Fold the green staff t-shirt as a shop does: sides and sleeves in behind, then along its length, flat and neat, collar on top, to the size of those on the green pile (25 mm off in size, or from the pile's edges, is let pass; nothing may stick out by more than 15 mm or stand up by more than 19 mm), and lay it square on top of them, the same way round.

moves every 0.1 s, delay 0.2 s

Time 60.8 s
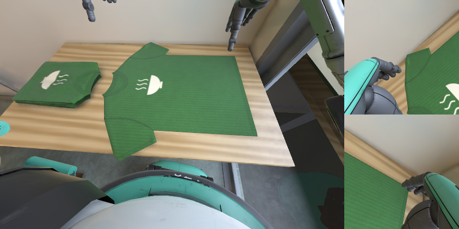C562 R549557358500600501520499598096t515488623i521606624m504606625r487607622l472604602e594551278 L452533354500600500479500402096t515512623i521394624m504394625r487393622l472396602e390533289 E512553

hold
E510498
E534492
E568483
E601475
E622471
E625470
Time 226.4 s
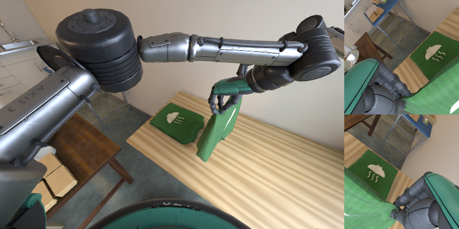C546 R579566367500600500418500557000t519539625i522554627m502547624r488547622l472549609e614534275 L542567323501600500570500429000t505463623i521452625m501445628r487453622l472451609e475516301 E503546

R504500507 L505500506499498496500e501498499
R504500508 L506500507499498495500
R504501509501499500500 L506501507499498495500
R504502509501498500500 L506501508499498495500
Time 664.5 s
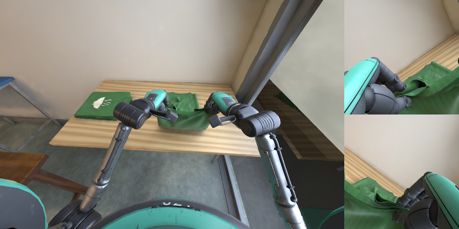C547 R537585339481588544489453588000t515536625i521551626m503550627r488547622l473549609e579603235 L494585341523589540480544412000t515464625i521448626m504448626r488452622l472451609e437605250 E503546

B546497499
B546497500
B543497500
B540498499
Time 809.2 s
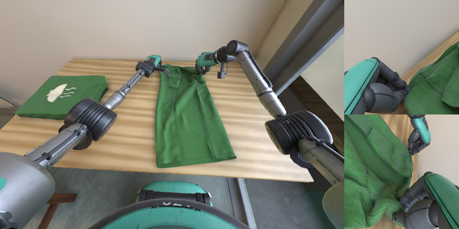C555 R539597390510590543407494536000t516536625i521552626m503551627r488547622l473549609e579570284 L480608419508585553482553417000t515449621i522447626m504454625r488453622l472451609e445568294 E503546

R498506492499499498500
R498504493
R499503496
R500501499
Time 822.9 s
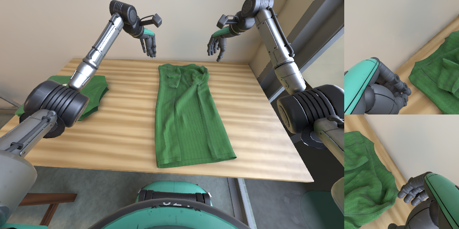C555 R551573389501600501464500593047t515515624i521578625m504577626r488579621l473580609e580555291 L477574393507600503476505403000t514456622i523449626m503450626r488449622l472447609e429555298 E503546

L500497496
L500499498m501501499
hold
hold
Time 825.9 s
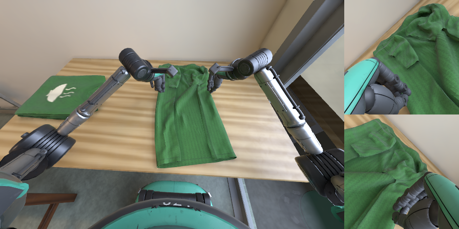C555 R543594350493600502480496598000t515537624i521551626m504550626r488554622l472554609e597580261 L489593347507600502475504403000t514456622i523449626m504450625r488449622l472447609e413578277 E503546

R496520491500501499500t500504499i500497499m500499499 L504522489500498501500
R497519493500501499500t501514495i499492497m500497498 L503521491500498501500
R497517495500501499500t501515494i499491496m500497498 L503519493
R497514496t501511496i499493497 L502515495500499501500
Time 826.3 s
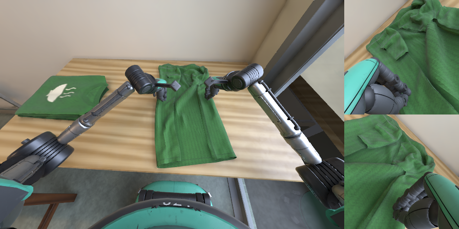C555 R542602347494600503482496598000t515541624i521550626m504549625r488551622l473553609e597583257 L490602342506600502477503403000t514456622i523449626m504450625r488449622l472447609e412581273 E503546

R498508498500501500500t501503499i500496499m500498500r500498500l500499500 L501510496i499501500m500503500r500502500l500501500
Rt503516493i499487495m501494498r500496500l500496500 Lt502484494i498509496m500508497r500504500l500504500
Rt505530484i497478490m501490496r500496500 Lt504470485i497517492m501512495
Rt506538476i496474486m501488493 Lt506463478i497522488m502514492
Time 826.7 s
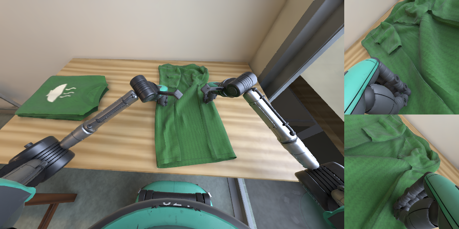C555 R541606346494600503484496599000t515542624i522550626m504548625r488549622l472552610e597584255 L491607340506600502478503402000t514455622i522449626m503452626r488451622l472448609e412582272 E503546

Rt506537477i495476487
Rt507535478
Rt507534479 Lt507466479i498522488
hold
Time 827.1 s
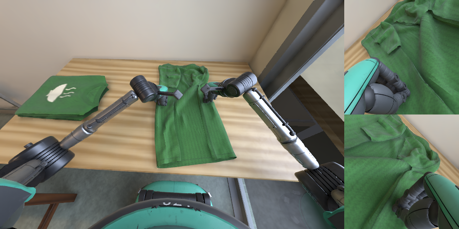C555 R541606346494600503483496599000t514547622i522548625m505547625r488547622l473549609e597584255 L491607341506600502478503402000t513451621i521450625m504451626r488453622l472451609e412582272 E503546

hold
Rt507534478m501488493 Lt507467479
hold
R500501499m501488493 L500501500
R500502499i496477487 L500502500
R500503499 L500503499
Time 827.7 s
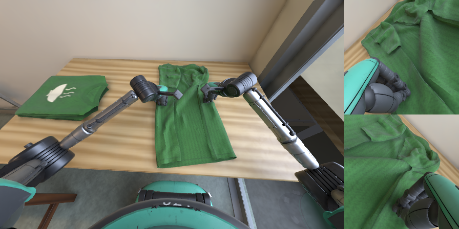C555 R541606346494600503483496599000t513548622i522548625m503547625r488547621l473549609e597584255 L491607341506600502478503402000t514450622i522450625m504451626r488453622l472451609e412582272 E503546

R500503499 L500503499
L500503499
R500501500
hold
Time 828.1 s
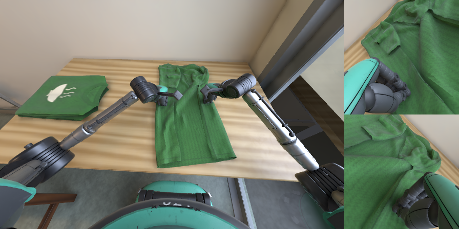C555 R541607346494600503483496599000t513548622i522547625m504547625r488547621l473549609e597584254 L491607341506600502478504402000t513450622i522450625m504451626r488453622l472451609e412583271 E503546

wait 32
R500501497 L499503497
R499501495 L499503495
R498500492 L498503493
R497501491499501500500 L497503493499501500500
R497501489 L496503492
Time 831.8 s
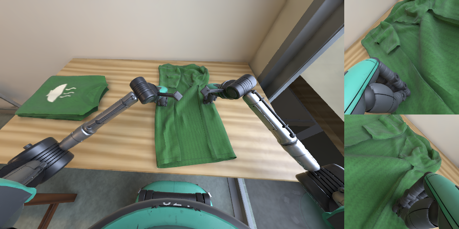C555 R541607345494600503483496599000t513548622i522547625m504547625r488547621l473549609e597585253 L491607339506600503478504402000t513450622i522450625m504451626r488453622l472451609e411583270 E503546

R497500489 L496503491499501500500
R497500488 L496503489499501500500
R497501487499501500500 L496503489
R496501486 L496503488499501501500
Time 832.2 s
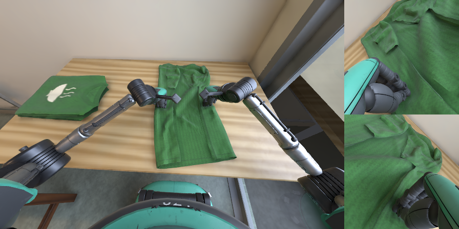C555 R540607340494600502484497599000t513548622i522547625m504547625r488547621l473549609e598585251 L489607336506600502477503403000t513450622i522450625m504451626r488453622l472451609e409583268 E503546

R496500486499501499500 L496503488499502501500
R496501485 L496503488
R496501485499501500500 L496503487498502500500
R496500485 L496503487
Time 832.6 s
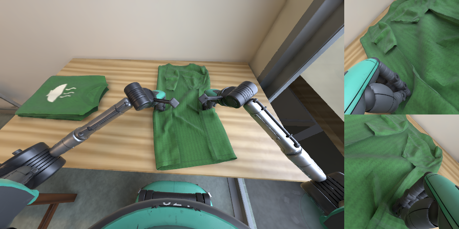C555 R538607334495600501486498599000t513548622i522548625m504547625r488547621l473549609e599586248 L488607332505600502475503403000t513450622i522449625m504451626r488453622l472451609e406582266 E503546

R496500485500501500500 L496503487
R496501485500501500500 L495503487499501500500
R496501485499501500500 L495503487499502500500
R496500485499501500500 L495503488499502501500
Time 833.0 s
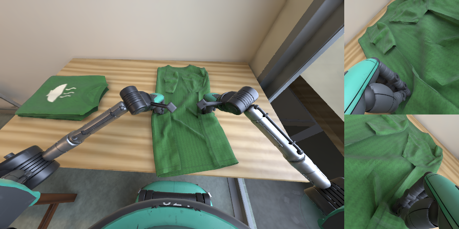C555 R537607328495600501487498599000t513548622i522548625m504547625r488547621l473549609e600586245 L487607327506600501474502404000t514450622i522449625m504451626r488453622l472451609e404582263 E503546

R496501486499501500500 L495503488
R496501486499501500500 L496503488499501500500
R496500487 L496503489499502500500e491495495
R496500487499501500500 L496503490
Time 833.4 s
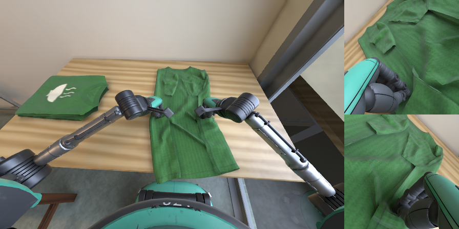C555 R535607322495600501488499599000t513548622i522548625m504547625r488547621l473549609e600587242 L485607323505600500471502404000t514450622i522449625m504451626r488453622l472451609e401581261 E503546

R497501488 L496503490
R497501489 L497503490498501500500
R497501490 L497503491
R498501492500501500500 L497503493
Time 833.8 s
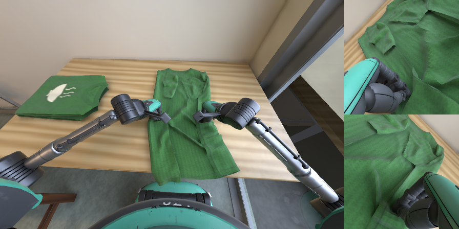C555 R534607317495600500490500599000t513548622i522547625m504547625r488547621l473549609e601587240 L484607319505600500470502405000t514450622i522450625m504451626r488453622l472451609e398579259 E503546

R498501494 L497503494
R499501496
R499500498499500500500
hold
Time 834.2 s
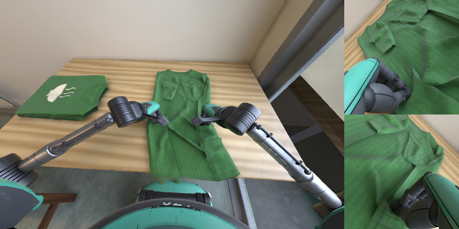C555 R533607314495600500491499600000t513548622i522547625m504547625r488547621l473549609e601587238 L483607316506600499469501405000t514450622i522450625m504451626r488453622l472451609e397579258 E503546

R500501500
hold
hold
hold
hold
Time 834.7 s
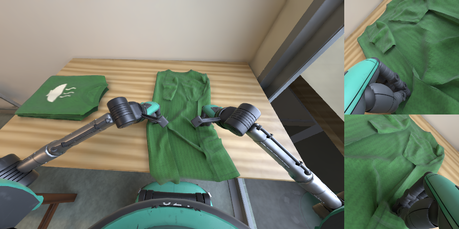C555 R533607314495600499490500600000t513548622i522547625m504547625r488547621l473549609e601587238 L483607316505600499469501405000t514450622i522450625m504451626r488453622l472451609e397579258 E503546

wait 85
R500497500t507529483i497481490m501491495r499503501l499502500e502497503 L499499499t506472483i498518491m501511494r499498500l500498501
R500494501t504508495i499499498m500506499r499509501l498510501 L499496499t503494496i499502498m500495500r500492500l498489502
R500490502t502481503i500518501m500522501r499524501l498523501 L499492501t502522503i501481502m500481500r498473502l499479501
R500488502t501469503i500522501m500522501r499525500l500523500 L500489502500501500500t503529504i501480501m501475500r499472501l500477500
R500487503t501471504i501520500m500516501r501518499l501516499 L500487503t502531504i500484500m501482500r501482499l501485499
R500487504t500484501i499513500m500511500r501508499l501508499 L499486504i499490499m501490499r501493498l501492499
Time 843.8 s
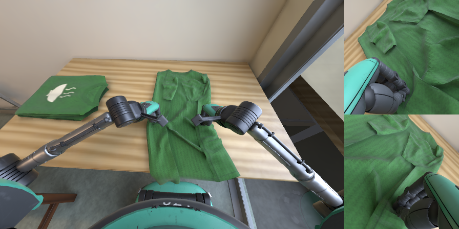C555 R533605314495600499491500600001t514542622i522557625m503560625r486562623l470564611e601587241 L482605316505600498469500405002t514457622i522440626m503440626r486437623l471436611e397578259 E503546

R501486505l501505499 L499486505i499495499l501495499
R501486506 L499485506r500499500
R501485509500499500500r500501500 L499485508
R502485511 L498485511
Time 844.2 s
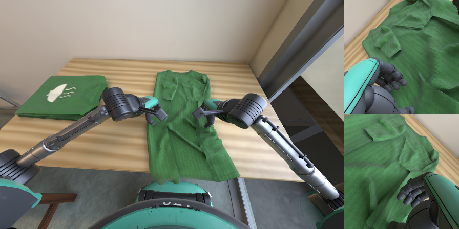C555 R533599316495600499490500600040t515519625i521574626m503575626r487575622l472577609e600586244 L482600318505600498468500405041t515481625i521426626m504425625r487424621l472423610e398577262 E503546

R503485514500498500500 L498485514499501500500
R503485517499497500500 L498485517
R503485520499497500500 L498484521500502500500
R503485523499496500500 L497485523500502501500
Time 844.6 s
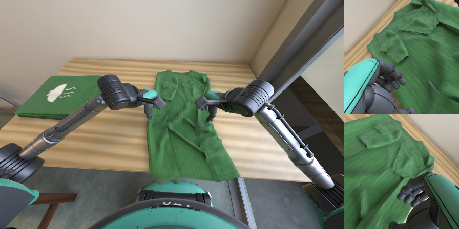C555 R534593321495600499488500599041t515519625i521575626m503575626r487576622l472578609e598585251 L482594323505600498467499406042t515482625i521425626m504425625r487424622l472422609e399576266 E503546

R504485525500496500500 L497485526499502501500
R504486528500495500500 L497486528499502500500
R505487530500495500500 L497486530499503500500
R505487531499494500500 L496487531500503500500
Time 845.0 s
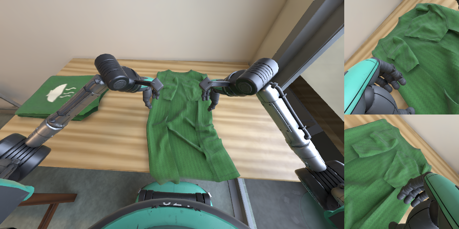C555 R535587330495600497483502598041t515519625i521575626m503575626r487576622l472578609e596582259 L480588333504600496465498406042t515482625i521425626m504425625r487424622l472422609e403574273 E503546

R505487532499494500500 L496487533500503500500
R505489533499494500500 L496488533499503500500
R504490533500494500500 L496489533499503500500
R505491532500494500500 L496491532500503500500
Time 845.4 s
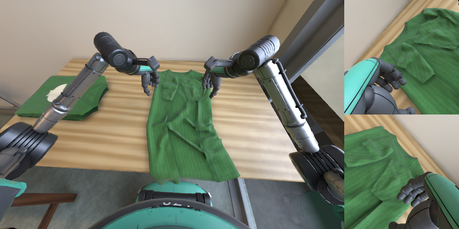C555 R537582343496600495475504597041t515519625i521575626m503575626r487576622l472578609e593577269 L479582346504600495461497408042t515482625i521425626m504425625r487424622l472422609e407570280 E503546

R504491529500494500500 L497492530500503500500
R504492527499495500500 L497493528500503501500
R503494525500495500500 L497494525500503501500
R504495521500496500500 L498495521500502500500
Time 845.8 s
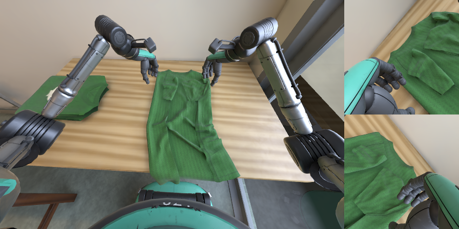C555 R539578356496600494466505594041t515519625i521575626m503575626r487576622l472578609e589572276 L478579359503600493456495410042t515482625i521425626m504425625r487424622l472422609e412566286 E503546

R502497512 L499497512
L500498504
R500500500
hold
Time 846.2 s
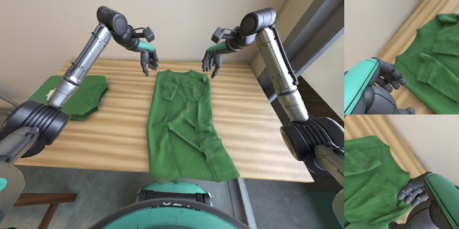C555 R540577363497600493462506592041t515519625i521575626m503576626r487576622l472578609e587569280 L477577366502600493454495411042t515482625i521425626m504425625r487424622l472422609e415564289 E503546

R500500500500499500500t500499500i500501500m501501500r500501500l500501500
R497502502500497499500
R494504504501494499500
R492505506501492500500
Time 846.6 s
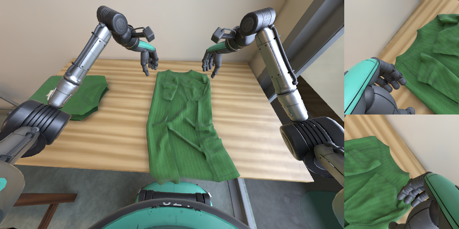C555 R540577363497600493461505592042t515518625i521575626m504576626r487576622l472578609e586569280 L477577366502600493454495411042t515482625i521425626m504425625r487424622l472422609e415564289 E503546

R491506507501491500500
R490507508502490500500
R490508508502489499500
R490509509502488499500
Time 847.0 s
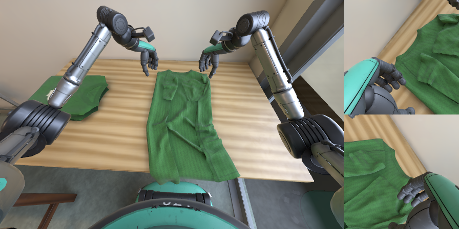C555 R537579366499600494451505587043t515518625i521576626m504576626r487577622l472579609e584568282 L477577366502600493454495411042t515482625i521425626m504425625r487424622l472422609e415564289 E503546

R489509509502488499500
R489510509502487500500
R489511508502487500500
R490512508502488500500
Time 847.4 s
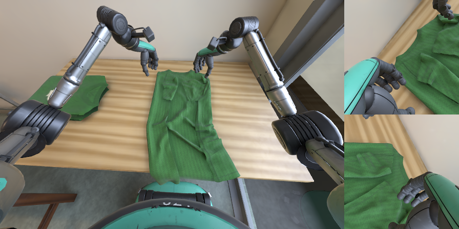C555 R533583370501600497437503578043t515518625i521576626m504576626r487577622l472579609e580567284 L477577366502600493454495411042t515482625i521425626m504425625r487424622l472422609e415564289 E503546

R490512508502488500500
R490512508502488500500
R490512508502488500500
R491513507502488500500
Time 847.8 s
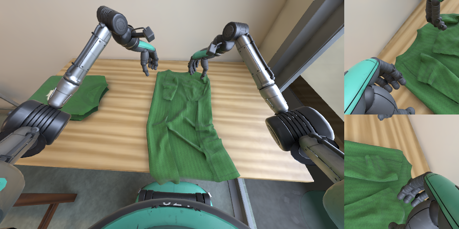C555 R528588373501600499424502565043t515518625i521576626m504576626r487577622l472579609e576566287 L477577366502600493454495411042t515482625i521425626m504425625r487424622l472422609e415564289 E503546

R492513506502489500500
R493513505502490500500
R494512504501491500500
R495512503501491500500
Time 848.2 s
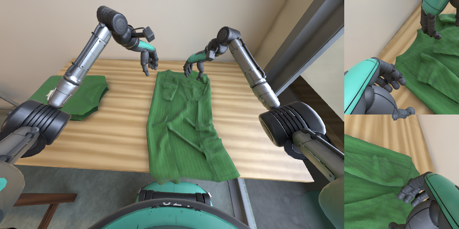C555 R525594376502600502415500552043t515518625i521576626m504576626r487577622l472579609e572564289 L477577366502600493454495411042t515482625i521425626m504425625r487424622l472422609e415564289 E503546

R495512503501492500500
R495512503501492500500
R497512503501493500500
R497512502501494500500
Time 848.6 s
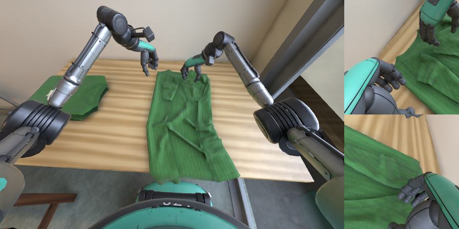C555 R523599378501600503409500541043t515518625i521576626m504576626r487577622l472579609e568563290 L477577366502600493454495411042t515482625i521425626m504425625r487424622l472422609e415564289 E503546

R498511501501495500500
R498509501501495500500
R498508501500496500500
R498507501500497500500
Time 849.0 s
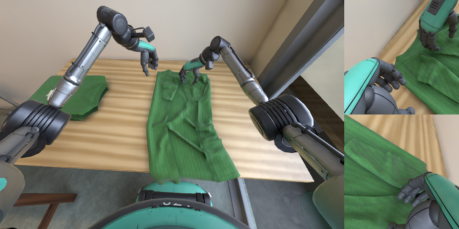C555 R522604379501600504406500533043t515518625i521576626m504576626r487577622l472579609e565562291 L477577366502600493454495411042t515482625i521425626m504425625r487424622l472422609e415564289 E503546

R499507500500498500500
hold
R500501500500499500500
R500500500
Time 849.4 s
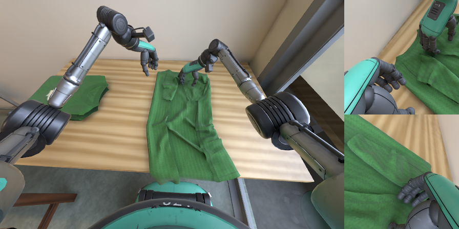C555 R521607379501600505404500529043t515518625i521576626m504576626r487577622l472579609e563561292 L477577366502600493454495411042t515482625i521425626m504425625r487424622l472422609e415564289 E503546

Ri500501500
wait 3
R501501500t501500499i501501499
hold
hold
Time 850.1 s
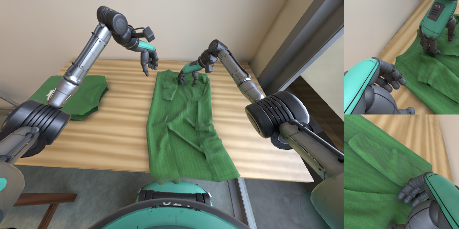C555 R521607379501600505404500528043t515518625i521576626m504576626r487577622l472579609e563560292 L477577366502600493454495411042t515482625i521425626m504425625r487424622l472422609e415564289 E503546

R500500500t500499500
hold
Rt500504501i500497501m499494500r500495500l500494500
hold
Ri500496500r500495500l500494500
Rt500505500i500495500m500494500r500495500l500495500
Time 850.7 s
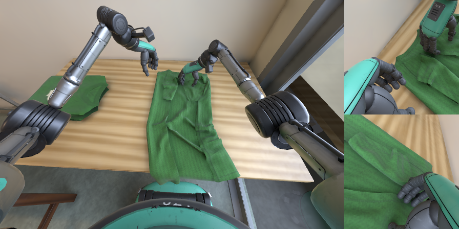C555 R521607379501600505404500528041t515519624i521576625m504574626r487574622l472576609e563560292 L477577366502600493454495411042t515482625i521425626m504425625r487424622l472422609e415564289 E503546

Rt499505500i500495500m500494500r500495500l500495500
Rt499505500i500495500m500494500r500495500l500495500
Rt500505500i500495500m500494500r500495500l500495500
Rt500506500i500494500m500494500r500495500l500495500
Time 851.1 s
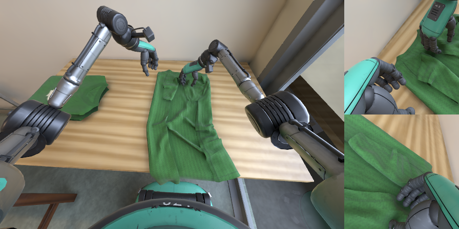C555 R521607379501600505404500528030t515523625i521571626m504567626r487568622l472569609e563560292 L477577366502600493454495411042t515482625i521425626m504425625r487424622l472422609e415564289 E503546

Rt500506500i500495500m500494500r500495500l500495500
Rt500506500i500494500m500494500r500495500l500495500
Rt500507499i500494499m500494499r500495500l500495500
Rt500507499i499494499m500493499r500494500l500495500
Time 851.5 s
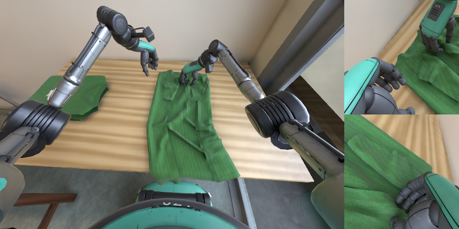C555 R521607379501600505404500528019t515529625i521565626m504560626r487562622l472563609e563560292 L477577366502600493454495411042t515482625i521425626m504425625r487424622l472422609e415564289 E503546

Rt500507500i499494500m500494500r500494500l500495500
Rm501494500r500494500l500495500
Rt500506499i500495500m501494499r500494500l500495500
Rt500509499i500493500m500493499r500494500l500495500
